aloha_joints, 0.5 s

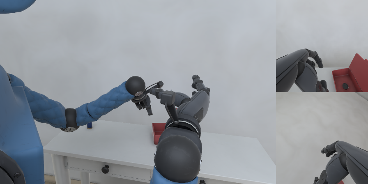R joints 22 7 -15 139 29 -52 85, 468 -45 388, 25 96 10, 96 -26 13, 96, tips 17 -13 122, 29 106 124, 6 107 125, -18 107 121. L joints 48 18 -32 101 -11 -111 95, 619 258 167, 42 -6 -91, -32 -95 -8, 20, tips 17 -21 107, 26 -71 109, 6 -44 75, -13 -40 67. Torso joints 349. Camera 129 -372 536, 53 78 -33, 83 -56 2
[0.829, 0.306, -0.556, 1.754, -0.186, -1.931, 1.661, 0.20, 0.017, -0.021, 0.107, 0.026, -0.071, 0.109, 0.006, -0.044, 0.075, -0.013, -0.040, 0.067, 0.381, 0.128, -0.262, 2.431, 0.514, -0.913, 1.479, 1.00, 0.017, -0.013, 0.122, 0.029, 0.106, 0.124, 0.006, 0.107, 0.125, -0.018, 0.107, 0.121, 0.349]

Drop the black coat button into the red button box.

done
